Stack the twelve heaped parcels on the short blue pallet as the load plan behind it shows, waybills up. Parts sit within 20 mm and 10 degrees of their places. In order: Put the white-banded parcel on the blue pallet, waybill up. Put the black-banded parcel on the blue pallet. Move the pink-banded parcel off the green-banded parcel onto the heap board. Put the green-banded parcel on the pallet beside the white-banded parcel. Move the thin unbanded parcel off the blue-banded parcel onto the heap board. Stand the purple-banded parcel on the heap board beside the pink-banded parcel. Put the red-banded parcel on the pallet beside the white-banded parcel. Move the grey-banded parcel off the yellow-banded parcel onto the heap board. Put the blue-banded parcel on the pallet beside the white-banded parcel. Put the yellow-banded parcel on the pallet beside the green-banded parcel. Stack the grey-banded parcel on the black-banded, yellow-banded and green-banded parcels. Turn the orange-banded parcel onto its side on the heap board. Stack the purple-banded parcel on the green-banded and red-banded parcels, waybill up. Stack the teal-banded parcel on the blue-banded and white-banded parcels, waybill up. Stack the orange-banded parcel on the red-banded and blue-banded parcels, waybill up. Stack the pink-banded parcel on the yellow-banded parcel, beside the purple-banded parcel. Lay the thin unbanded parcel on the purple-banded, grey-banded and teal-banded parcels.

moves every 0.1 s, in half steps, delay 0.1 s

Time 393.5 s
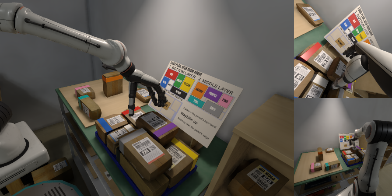C531 R499600408518596477577501564132t521490677i530644678m506644678r482645673l461643648e371512372

R400520557490496493500t500512500i500490500m500488500r500488500l500491504
R405522556490498493500t500512500i500490499m500487500r500488500l500491504
R402524557490498493500t500511500i500491499m500488500r500488500l500491503
R403524555490498493500t500511500i500490500m500488500r500488500l500489502
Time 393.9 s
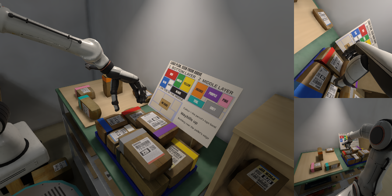C531 R479604420526592470576500565106t521503677i530633678m506629678r482630673l461631654e355511368

R405524556490498493500t500511500i500488500m500488500r500488500l500487501
R405524556492498493500t500510500i500488500m500490500r500495500l499494499
R405524556491498495500t500508500i500489500m500495500r500495500
R405524556491498495500t500503500i500495500m500497500r500496500
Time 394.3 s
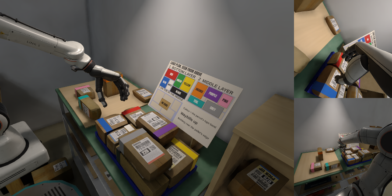C531 R458609432533587464575499566079t521516677i530618678m506615678r482618673l461616656e349511362

R407524557489498494500t500503500i500496500
R405526554489498494500t500503500m500498500
R405526554491500495500t500501500i500499500m499500500
R405526554491500495500m500501500
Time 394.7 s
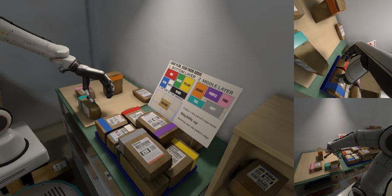C531 R438614444539582458574499568071t521520677i530613678m506613678r482614673l461617655e351511361

R409526555489498494500m500501500
R423522545491498495500
R439520535492500498500
R467510517
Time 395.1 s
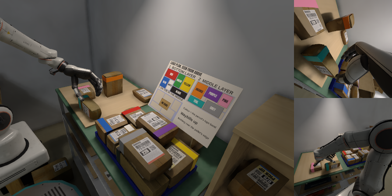C531 R420618455545577454573498569072t521519677i530613678m506614678r482614673l461617655e356511371

R491504503
hold
hold
R501500498
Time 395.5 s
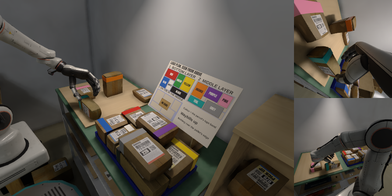C531 R417619456544576453573500569072t521519677i530613678m506614678r482614673l461617655e356511374

R500500500500500500500
hold
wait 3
R503500497
R504500495
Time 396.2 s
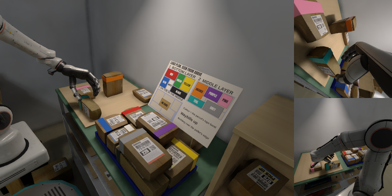C531 R417619456544576453573500569072t521519677i530613678m506614678r482614673l461617655e356511375

hold
R501498498
hold
hold
R499524502500502500500
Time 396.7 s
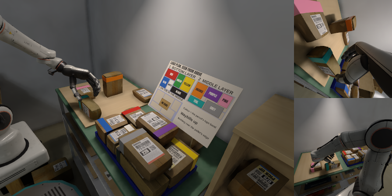C531 R417619456544577453573500569072t521519677i530613678m506614678r482614673l461617655e356511374

R499550504
R499570502
R501574498
R501562496
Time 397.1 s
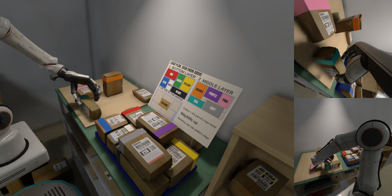C531 R417631457544576452574500568072t521519677i530613678m506614678r482614673l461617655e357512382

R501536498
R501516498
hold
hold
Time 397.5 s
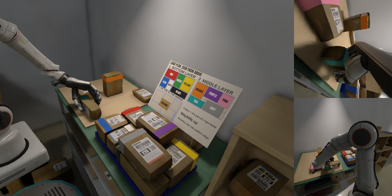C531 R417638457544576452574500568072t521519677i530613678m506614678r482614673l461617655e358513389

Rt500503500i500497500m500497500r500497500l500498500
Rt500508500i500492500m500492500r500492500l500492500
Rt500512500i500488500m500488500r500488500l500489500
Rt500511500i500488500m500488500r500488500l500489500
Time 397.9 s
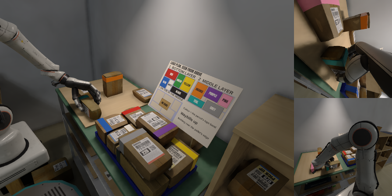C531 R417638457544576453573500568062t521524677i530608678m506608678r482608673l461611655e358513389

Rt500501500i500499500m500501500r500496500l500495500
Rt501510498i500498499m500501499l500499500
Rt501519496i500494498m500499498r500498499
Rt501522495i500490498m500496498
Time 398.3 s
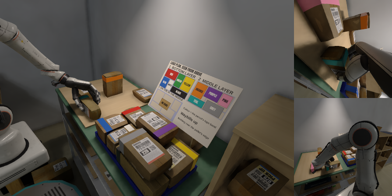C531 R417638457544576453573500568056t522527677i530604678m506605678r482604673l461604655e358513389

R501496498t501520496
R501482498t501522496i500486498m500492499l500497500
R500468500t500521496
R500462500
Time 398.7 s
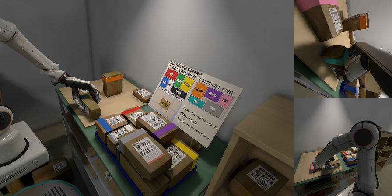C531 R417636457544576453573500568053t523529676i530604678m505604678r482604673l461603655e358513388

R499462497m500494499
R499476497
R500490500
hold
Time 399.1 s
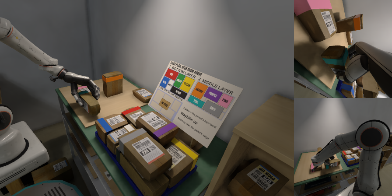C531 R417630457544577453573500568053t522529676i530604678m505604678r482604673l461602655e357512382

hold
R513492500504502508500
R526484504509506518500
R540476506516506528500t499522495
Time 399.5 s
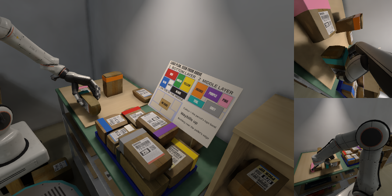C531 R419629457540579454574502567053t522529676i530604678m505604678r482604673l461602655e357512382

R546472508519506531500
R549468509521506532500
R549470509524504531500
R549470509524502531500
